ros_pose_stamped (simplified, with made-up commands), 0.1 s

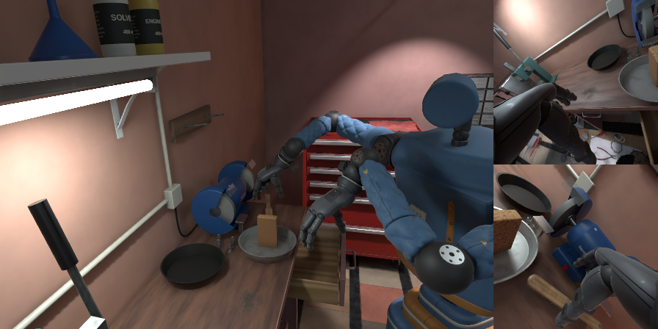R 488 -470 247, -4 -11 -99, 93 -36 0, 63, tips 17 -8 124, 29 101 125, 6 44 75, -13 40 66. L 496 -47 315, 0 0 -100, -100 0 0, 96, tips 17 13 122, 29 -106 123, 6 -107 125, -18 -107 121. Camera 903 599 790, -28 -90 -34, -95 32 -5
right_pose: {position: {x: 0.4880, y: -0.4696, z: 0.2473}, orientation: {x: 0.822, y: 0.566, z: -0.047, w: 0.033}}
right_gripper: {position: 0.0632}
right_thumb: {thumb_x: 0.0168, thumb_y: -0.0076, thumb_z: 0.1235}
right_index: {index_x: 0.0285, index_y: 0.1007, index_z: 0.1251}
right_middle: {middle_x: 0.0056, middle_y: 0.0437, middle_z: 0.0747}
right_ring: {ring_x: -0.0131, ring_y: 0.0401, ring_z: 0.0663}
left_pose: {position: {x: 0.4960, y: -0.0475, z: 0.3150}, orientation: {x: 0.708, y: -0.707, z: -0.002, w: 0.000}}
left_gripper: {position: 0.0960}
left_thumb: {thumb_x: 0.0169, thumb_y: 0.0126, thumb_z: 0.1220}
left_index: {index_x: 0.0291, index_y: -0.1060, index_z: 0.1235}
left_middle: {middle_x: 0.0056, middle_y: -0.1069, middle_z: 0.1246}
left_ring: {ring_x: -0.0180, ring_y: -0.1070, ring_z: 0.1210}

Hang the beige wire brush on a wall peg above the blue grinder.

right_pose: {position: {x: 0.4798, y: -0.4876, z: 0.2486}, orientation: {x: 0.815, y: 0.572, z: -0.078, w: 0.051}}
right_gripper: {position: 0.0627}
right_thumb: {thumb_x: 0.0169, thumb_y: -0.0075, thumb_z: 0.1235}
right_middle: {middle_x: 0.0056, middle_y: 0.0437, middle_z: 0.0748}
right_ring: {ring_x: -0.0132, ring_y: 0.0402, ring_z: 0.0656}
left_pose: {position: {x: 0.4958, y: -0.0474, z: 0.3158}, orientation: {x: 0.708, y: -0.707, z: -0.001, w: 0.000}}
